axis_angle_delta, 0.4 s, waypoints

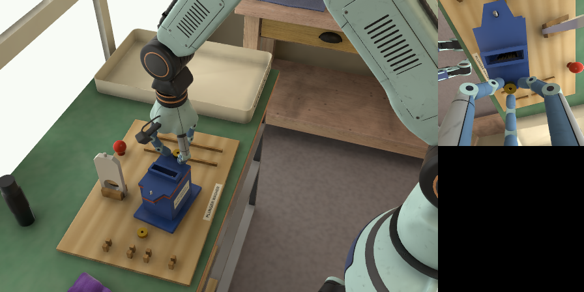R 467 71 127, 0 -1 -100, 89 -46 1, 29, tips 0 -22 146, 19 11 146, -20 11 147. Base. Camera 4 525 814, 42 -55 -72, -79 -62 1

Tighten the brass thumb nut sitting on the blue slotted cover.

position: 0.0 0.0 0.1; rotation: 0.00 0.01 1.00 51.6; thumb: 0.0 0.1 0.0; index: -0.1 -0.1 0.0; middle: 0.0 0.0 -0.1
base: 0.0 0.0 0.0
